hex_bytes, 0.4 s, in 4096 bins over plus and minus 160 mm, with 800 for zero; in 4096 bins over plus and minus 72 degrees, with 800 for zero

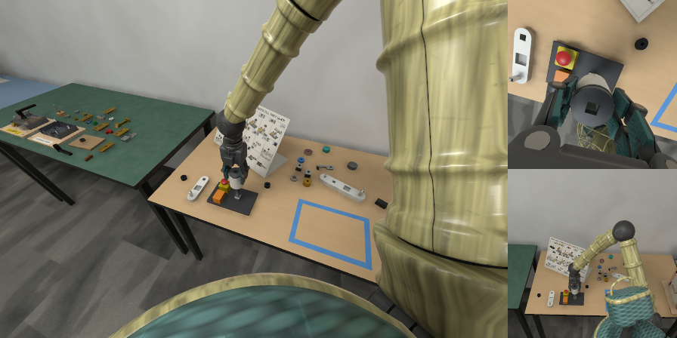R -69 533 499, 0 100 1, 95 1 -32, 54. Base. Head -16 45. Camera 698, 0 71 71, 100 0 0

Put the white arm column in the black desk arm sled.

8067F687D800800800973800800800800800
